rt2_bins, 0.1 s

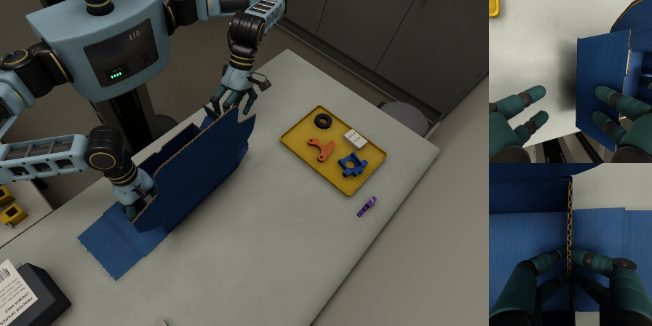R 490 -204 23, 27 3 -96, 9 -100 -1, 0, tips 18 -7 130, 19 5 120, -19 7 128, -19 -7 128. L 442 112 94, 21 -39 -90, 10 -90 42, 57, tips 19 37 119, 19 -37 119, -19 -37 119, -19 37 119. Base. Camera 830 -255 739, -34 38 -86, 68 73 6

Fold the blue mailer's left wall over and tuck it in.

0 128 128 128 128 128 128 255 128 128 128 128 128 128 128 128 128 128 128 128 129 117 127 128 128 128 125 128 128 128 128 128 128 128 128 128 128 128 128 128 128 128
